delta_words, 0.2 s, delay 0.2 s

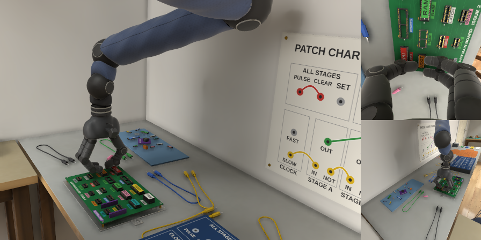R -222 473 975, 0 100 0, -82 0 -58, 12, tips 0 -18 157, 15 16 159, -15 16 159. Camera 507, 1 30 95, 100 -4 0

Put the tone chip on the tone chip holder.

R right 4 up 15 away 80 ccw 5 open 1t500500501i500501501m500501501
